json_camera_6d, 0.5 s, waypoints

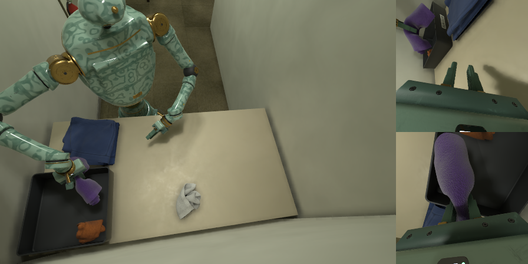R -564 222 936, -10 54 84, -75 51 -42, 24. L -281 29 1145, -74 65 19, 21 -6 98, 25. Base. Camera 1186, 10 -42 -90
{"right": {"position": [-0.564, 0.222, 0.936], "rotation": [0.648, 0.674, -0.355, -0.755, 0.508, -0.415], "gripper": 0.024}, "left": {"position": [-0.281, 0.029, 1.145], "rotation": [-0.641, -0.762, 0.094, 0.209, -0.055, 0.976], "gripper": 0.025}, "base": [0.000, 0.000, 0.000]}

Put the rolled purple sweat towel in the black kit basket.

{"right": {"position": [-0.605, 0.293, 0.900], "rotation": [0.955, 0.273, -0.114, -0.284, 0.739, -0.610], "gripper": 0.021}, "left": {"position": [-0.281, 0.029, 1.145], "rotation": [-0.641, -0.762, 0.094, 0.209, -0.055, 0.976], "gripper": 0.025}, "base": [0.000, 0.000, 0.000]}
